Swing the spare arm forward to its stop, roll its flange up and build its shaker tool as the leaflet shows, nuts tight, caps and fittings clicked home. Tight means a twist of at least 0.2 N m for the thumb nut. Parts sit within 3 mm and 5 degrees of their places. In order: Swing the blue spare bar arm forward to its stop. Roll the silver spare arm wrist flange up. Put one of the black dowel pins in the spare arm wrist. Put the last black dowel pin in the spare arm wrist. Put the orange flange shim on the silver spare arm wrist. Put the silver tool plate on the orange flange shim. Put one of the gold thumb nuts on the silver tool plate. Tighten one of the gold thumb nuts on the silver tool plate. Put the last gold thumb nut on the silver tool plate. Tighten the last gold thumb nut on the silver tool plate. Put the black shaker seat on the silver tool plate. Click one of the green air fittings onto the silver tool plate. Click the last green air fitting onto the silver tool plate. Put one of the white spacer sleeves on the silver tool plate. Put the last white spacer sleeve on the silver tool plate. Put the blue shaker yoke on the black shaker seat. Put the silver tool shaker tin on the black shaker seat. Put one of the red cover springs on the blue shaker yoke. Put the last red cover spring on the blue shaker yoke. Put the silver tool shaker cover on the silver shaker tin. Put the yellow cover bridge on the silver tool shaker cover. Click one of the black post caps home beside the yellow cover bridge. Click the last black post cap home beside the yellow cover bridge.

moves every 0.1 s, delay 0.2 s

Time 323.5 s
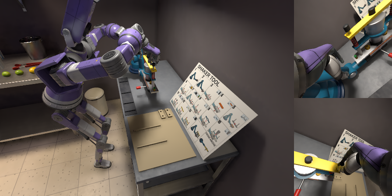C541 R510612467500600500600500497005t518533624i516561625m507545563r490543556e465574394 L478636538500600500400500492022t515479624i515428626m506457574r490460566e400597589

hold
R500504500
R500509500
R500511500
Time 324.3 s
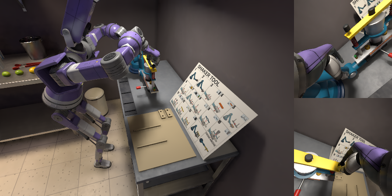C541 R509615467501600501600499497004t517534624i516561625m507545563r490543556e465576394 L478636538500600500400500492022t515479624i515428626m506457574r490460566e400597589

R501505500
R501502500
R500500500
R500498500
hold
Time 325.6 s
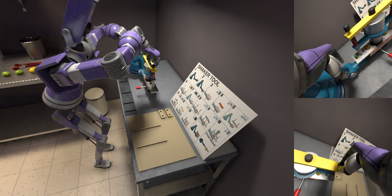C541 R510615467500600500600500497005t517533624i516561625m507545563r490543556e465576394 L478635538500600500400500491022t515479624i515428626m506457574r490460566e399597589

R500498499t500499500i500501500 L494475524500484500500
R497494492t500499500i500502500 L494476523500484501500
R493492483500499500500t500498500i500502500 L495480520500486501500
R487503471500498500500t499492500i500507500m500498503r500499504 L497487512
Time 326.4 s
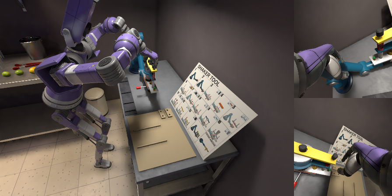C541 R504617453501600500600499501017t516524624i516570625m507543568r490541560e459578377 L474621552500600500409500459022t515479624i515428626m506457574r490460566e397596589

R481524458e472516457
R482524458500498500500r500500502
R483524460499497501500
R485519466
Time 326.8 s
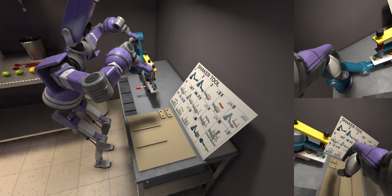C541 R496628436500600501600500504019t515523624i515571625m506543573r490541565e447586359 L474621552500600500409500459022t515479624i515428626m506457574r490460566e397597589

R488515474500498500500
R494509486500499500500
R498503496
hold
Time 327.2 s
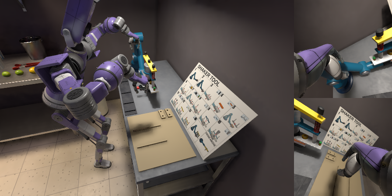C541 R490635422500600500600500508019t515523624i515571625m506543574r490540566e437591349 L474621552500600500409500459022t515479624i515428626m506457574r490460566e397596589

hold
hold
hold
hold
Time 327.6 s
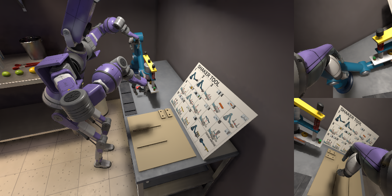C541 R490636422500600500600500507019t515523624i515571625m506543574r490540566e437591350 L474621552500600500409500459022t515479624i515428626m506457574r490460566e397596589

hold
hold
hold
hold
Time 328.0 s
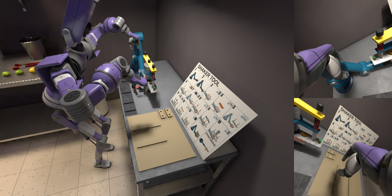C541 R490636422500600500600500507019t515523624i515571625m506543574r490540566e437591350 L474621552500600500409500459022t515479624i515428626m506457574r490460566e397596589

hold
hold
hold
hold
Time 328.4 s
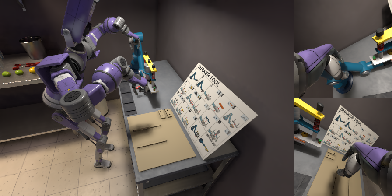C541 R490636422500600500600500507019t515523624i515571625m506543574r490540566e437591350 L474621552500600500409500459022t515479624i515428626m506457574r490460566e397596589

done
